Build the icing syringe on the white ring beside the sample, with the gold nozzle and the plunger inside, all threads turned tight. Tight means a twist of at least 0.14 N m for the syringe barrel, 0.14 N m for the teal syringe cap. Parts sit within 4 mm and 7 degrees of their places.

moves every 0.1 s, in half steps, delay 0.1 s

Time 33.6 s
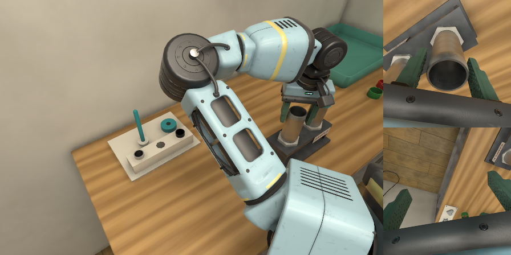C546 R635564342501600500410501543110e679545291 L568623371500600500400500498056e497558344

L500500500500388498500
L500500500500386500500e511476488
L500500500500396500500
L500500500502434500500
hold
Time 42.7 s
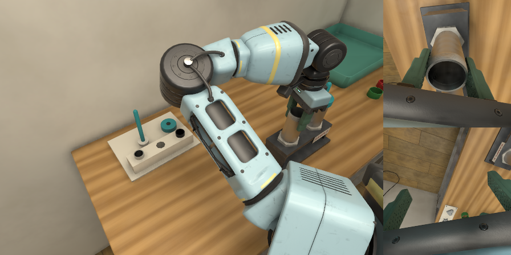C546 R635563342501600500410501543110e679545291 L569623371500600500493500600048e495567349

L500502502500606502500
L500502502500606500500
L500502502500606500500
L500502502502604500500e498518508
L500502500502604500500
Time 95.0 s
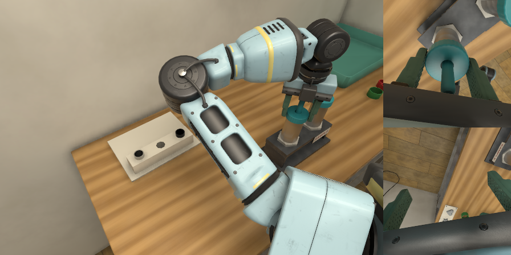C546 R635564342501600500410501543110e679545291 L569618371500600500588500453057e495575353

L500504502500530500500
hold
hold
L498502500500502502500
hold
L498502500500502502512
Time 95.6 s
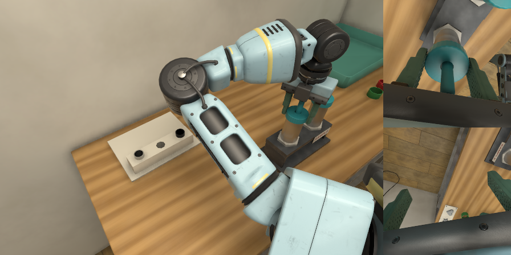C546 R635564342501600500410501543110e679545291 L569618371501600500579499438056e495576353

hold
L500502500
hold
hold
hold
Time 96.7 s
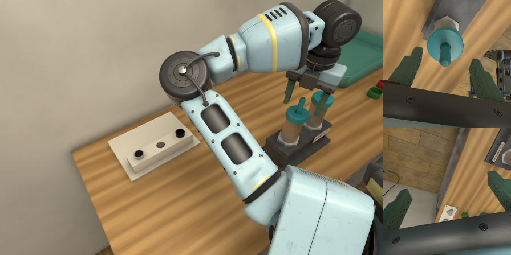C546 R635564342501600500410501543110e679545291 L568602365500600500578500438085e496569350

L496438434500500500500e494462472
L496444434
L498456442
L499470459
L499484477
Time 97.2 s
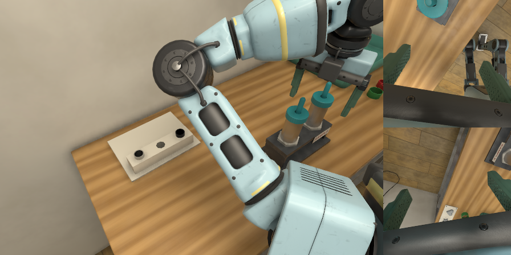C546 R635564342501600500410501543110e679545291 L567589351500600500578500438100e495561345

hold
hold
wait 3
L500502500
hold
hold
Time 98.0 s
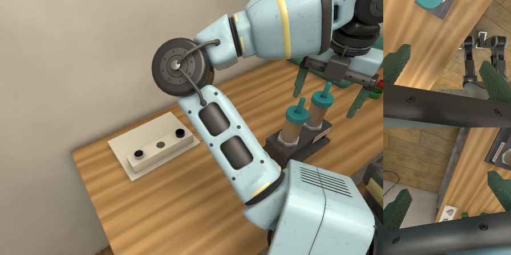C546 R635564342501600500410501543110e679545291 L567588349500600500578500438100e495560344

hold
hold
hold
hold
hold
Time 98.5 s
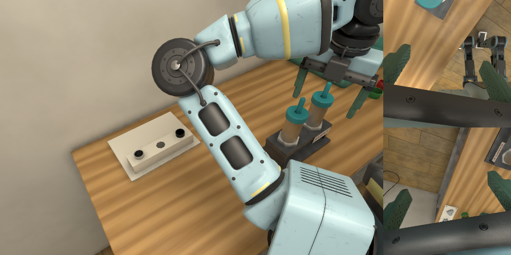C546 R635564342501600500410501543110e679545291 L567588349500600500578500438100e495560344

hold
hold
hold
hold
hold
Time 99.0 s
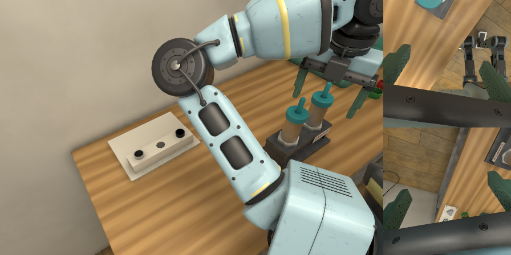C546 R635564342501600500410501543110e679545291 L567588349500600500578500438100e495560344

done
